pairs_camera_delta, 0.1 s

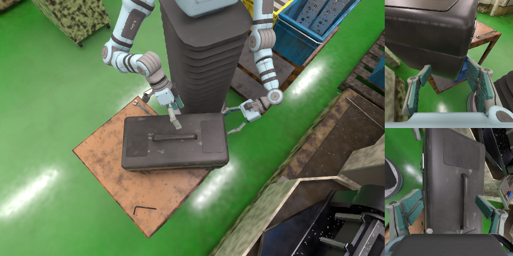R -52 -43 753, 36 67 65, 6 67 -74, 111. L 154 -19 881, -81 46 37, -35 -88 32, 76. Camera 1670, 1 -35 -94

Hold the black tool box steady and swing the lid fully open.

R: position x=+3 y=-6 z=+26 rotation rx=-13.0 ry=+2.0 rz=-0.4 grip=+9 | L: position x=-10 y=+4 z=+0 rotation rx=+0.0 ry=-0.2 rz=-0.5 grip=-4
